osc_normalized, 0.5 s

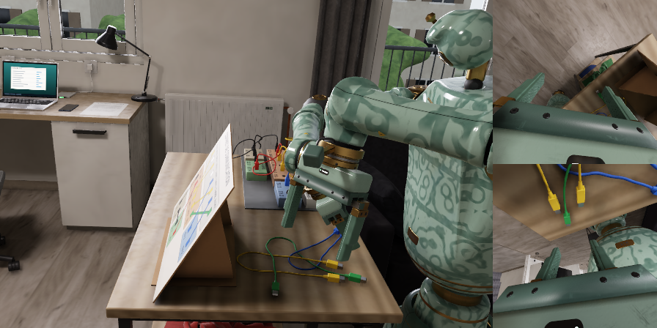R 357 120 106, -57 14 -81, -23 -97 -1, 56. L 503 344 237, 20 15 -97, 57 -82 -1, 110. Base. Camera 662 932 582, -7 -93 -36, -100 5 6

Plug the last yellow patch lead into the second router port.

[0.224, -0.187, -0.225, 0.086, 0.364, 0.046, -0.03, 0.000, 0.000, 0.000, 0.000, 0.000, 0.000, -1.00, 0.000, 0.000, 0.000]
